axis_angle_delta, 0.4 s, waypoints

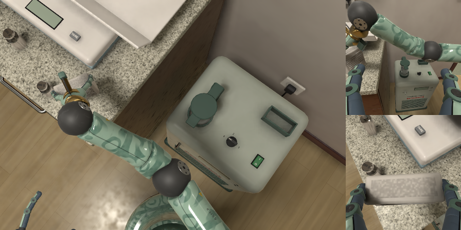R 569 96 1081, 65 12 -75, 17 -98 -1, 83, tips 0 -48 97, 0 46 97. L 291 159 1185, 49 -84 -23, -87 -50 -1, 83, tips 0 50 96, 0 -49 97. Camera 300 -75 1867, 17 -5 -98, -26 -97 1

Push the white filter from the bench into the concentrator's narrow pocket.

right position: -4.4 -13.6 0.9; rotation: 0.00 0.00 -1.00 13.4; gripper: 6.8; thumb: 0.0 3.5 0.2; index: 0.0 -5.2 -0.8
left position: 0.0 0.0 0.0; rotation: 0.76 -0.65 0.04 0.1
